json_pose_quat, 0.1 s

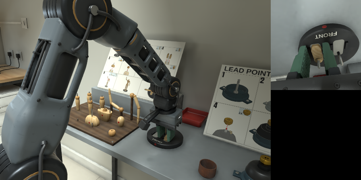R 495 -31 37, 19 1 -98, -6 100 0, 27. Base. Camera -28 -338 387, 72 63 -31, 67 -75 3
{"arm": {"position": [0.495, -0.031, 0.037], "rotation": [0.096, -0.030, 0.995, 0.004], "gripper": 0.027}, "base": [0.000, 0.000, 0.000]}

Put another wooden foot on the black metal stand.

{"arm": {"position": [0.488, -0.031, 0.043], "gripper": 0.034}}
